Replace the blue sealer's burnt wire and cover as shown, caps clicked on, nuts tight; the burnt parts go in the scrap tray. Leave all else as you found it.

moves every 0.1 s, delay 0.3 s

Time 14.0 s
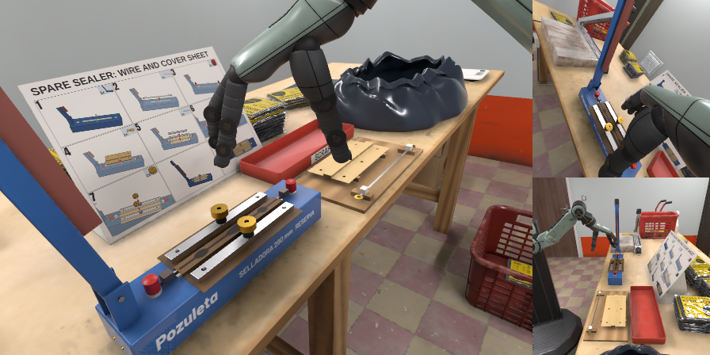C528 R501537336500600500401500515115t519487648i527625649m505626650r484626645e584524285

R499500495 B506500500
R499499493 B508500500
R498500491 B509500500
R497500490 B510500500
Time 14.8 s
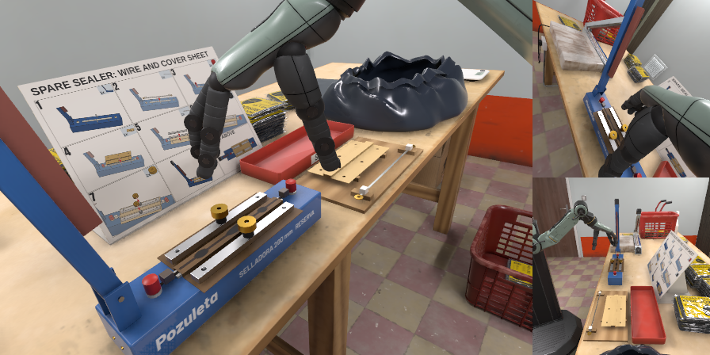C528 R497537331500600500401500511115t519487648i527625649m505626650r484626645e584525287

R496500486 B515500500
R496500485 B515500500
R496500485 B516500500
R496499484 B516500500
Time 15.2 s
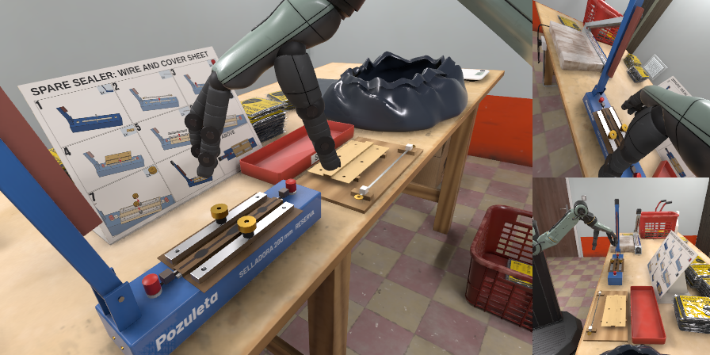C528 R497537331500600500401500511115t519487648i527625649m505626650r484626645e586525291

R496499484 B516500500
R496500485 B516500500
R496500484 B517500500
R496500485 B516500500
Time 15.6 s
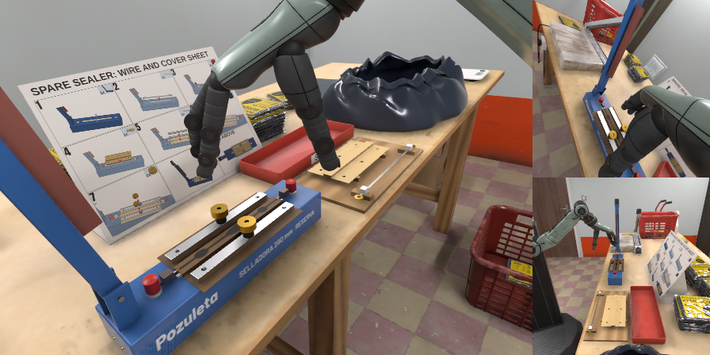C528 R497537331500600500401500511115t519487648i527625649m505626650r484626645e589526295

R496500486 B515500500
R497500486 B515500500
R497500486 B514500500
R497500488 B513500500
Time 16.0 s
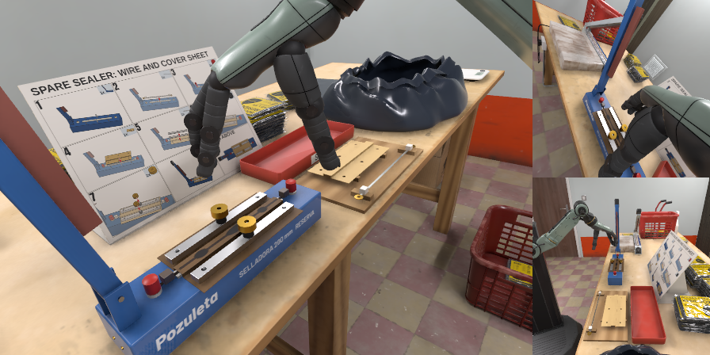C528 R497537331500600500401500511115t519487648i527625649m505626650r484626645e591526299

R497500488 B512500500
R497500489 B511500500
R497500491 B510500500
R498500492 B509500500
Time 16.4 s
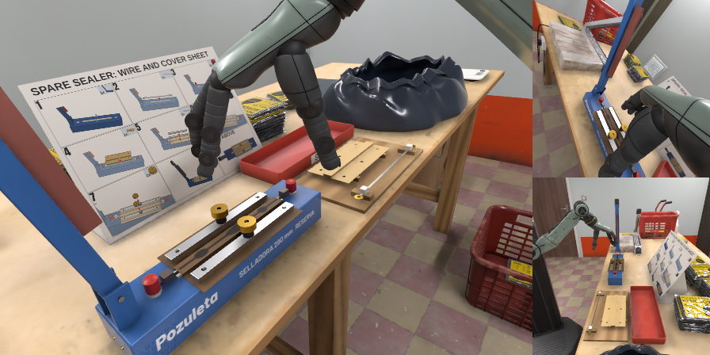C528 R497537331500600500401500511115t519487648i527625649m505626650r484626645e593527303

R498500493 B507500500
R498500494 B505500500
R499499496 B504500500
R500499497 B503500500
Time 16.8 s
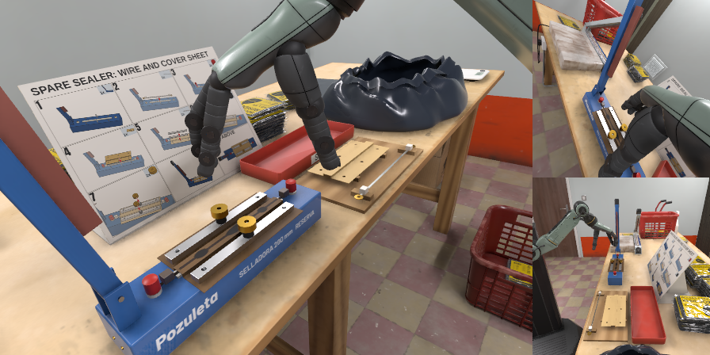C528 R497537332500600500401500511115t519487648i527625649m505626650r484626645e594527306

R500500499
hold
hold
hold
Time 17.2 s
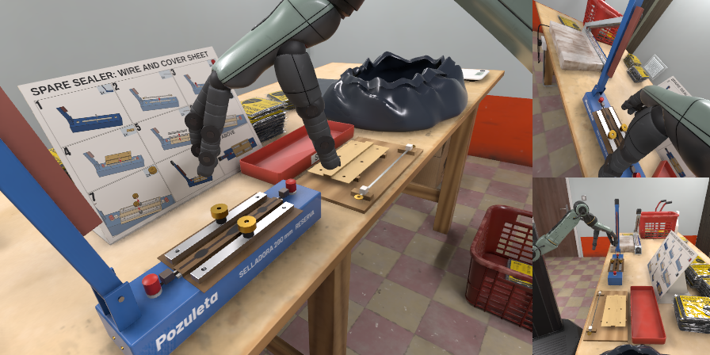C528 R497537331500600500401500511115t519487648i527625649m505626650r484626645e594527308

R500501500
Re504494498
Re507489497
Re508486497
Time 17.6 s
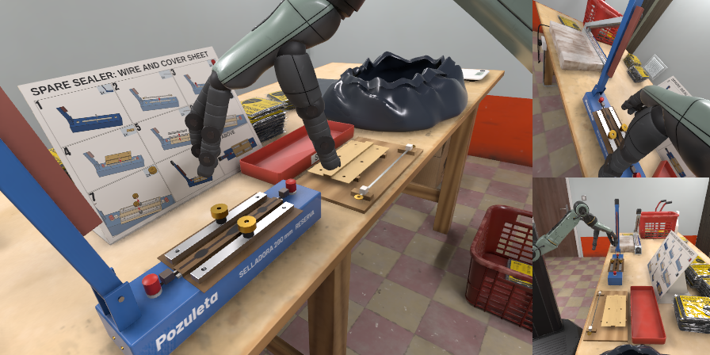C528 R497537331500600500401500511115t519487648i527625649m505626650r484626645e594527308

Re509486497
Re508486497
R500499500e506488498
Re504492498
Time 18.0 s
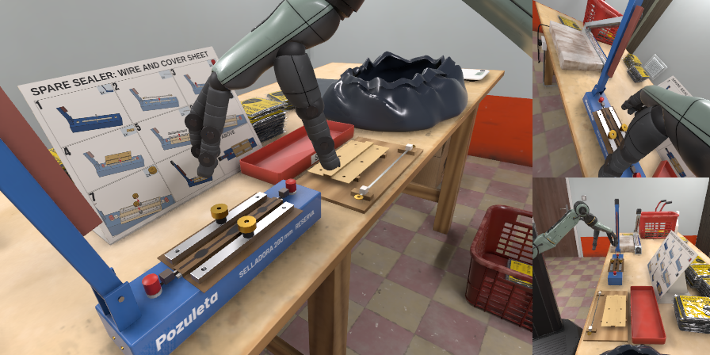C528 R497537331500600500401500511115t519487648i527625649m505626650r484626645e596523307

hold
hold
hold
hold
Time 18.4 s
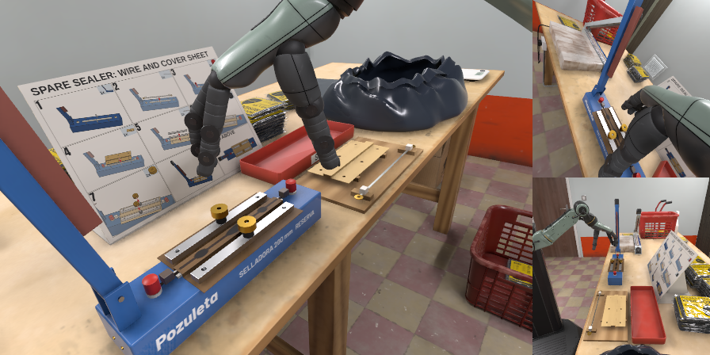C528 R497537331500600500401500511115t519487648i527625649m505626650r484626645e599518306

hold
Ri501500500r500494501
Ri502500500m501500500r500468498
Ri503500500m502500500r501430472
Rm503500500r502432442
Rr506463443
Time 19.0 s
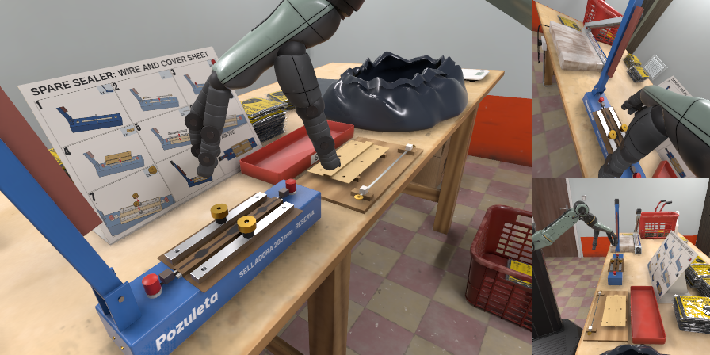C528 R497537331500600500401500511115t519487648i527625649m505626650r484625646e599518306

Rr502491467
Rr500498490
Rr500500494
R500501500500501500500t500503501i500495501m500497500
